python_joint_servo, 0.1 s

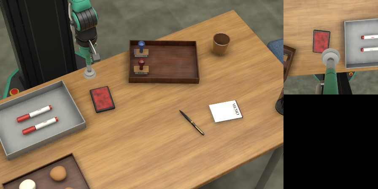R joints -2 34 34 83 -1 29 2, 487 11 926, -1 -1 -100, 0 -100 1, 40. Torso joints 865. Camera 1452 -336 2224, -50 29 -81, 47 88 2
arm.servo_j([-0.027, 0.596, 0.600, 1.454, -0.010, 0.498, 0.036])
arm.gripper.move(0.040)
torso.move(0.865)

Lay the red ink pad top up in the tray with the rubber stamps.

arm.servo_j([-0.085, 0.700, 0.630, 1.400, -0.003, 0.412, 0.088])
